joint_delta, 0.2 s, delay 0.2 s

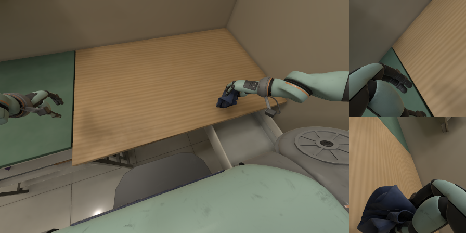R joints 59 123 -88 139 -130 -4 -161, 351 -346 918, 30 2 -95, 67 71 23, 11, tips 9 20 105, 18 44 106, 3 45 108. L joints 80 94 -87 129 64 -59 91, 463 310 913, 0 0 -100, -100 -1 0, 44, tips 12 -11 104, 18 -68 105, 4 -68 105. Torso joints 219. Base. Head -17 56. Camera 135 -22 1321, 40 -16 -90, -29 -96 4

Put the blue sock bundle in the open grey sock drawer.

R336596489498440272545489t509545478i496473484m503480488 L500500500500500500500501t500500500i500500500m500500500 B500500500
